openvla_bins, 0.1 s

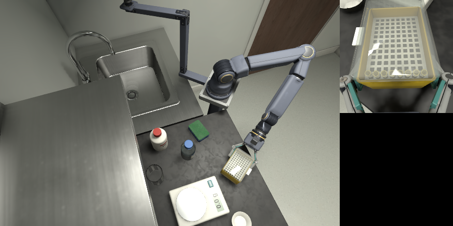R 309 218 867, -52 85 14, -78 -53 34, 84. Camera 910, -4 -49 -87

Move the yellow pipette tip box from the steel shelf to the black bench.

128 129 130 128 128 129 209
